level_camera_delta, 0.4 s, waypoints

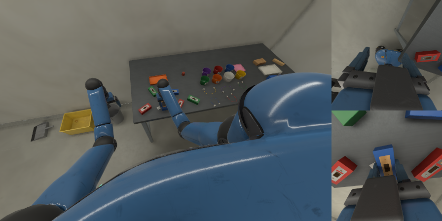R -18 755 486, 0 100 0, 97 0 25, 45. L -375 664 397, 0 100 0, 92 0 40, 94. Camera 788, 0 87 49, 100 0 0

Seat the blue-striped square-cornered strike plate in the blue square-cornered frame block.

R534502514500497500495 L500500500
